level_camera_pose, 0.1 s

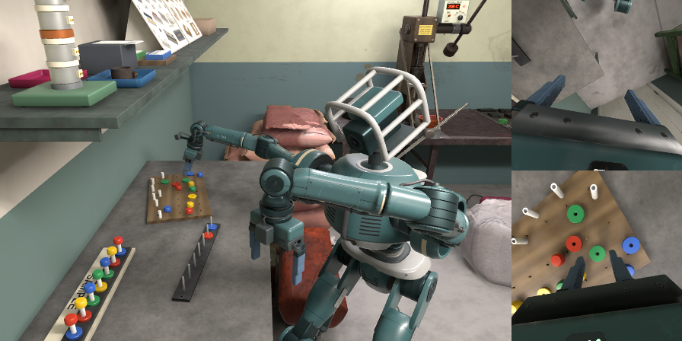R -307 687 1589, -33 94 5, 14 -1 99, 45. L 40 520 691, 0 100 0, 70 0 -72, 110. Base. Camera 752, 0 40 92, 100 0 0
R423672647467594505514499599045 L510630423500600500570500428110 B500500500

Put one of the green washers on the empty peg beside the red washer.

R422675647467594505514499599045
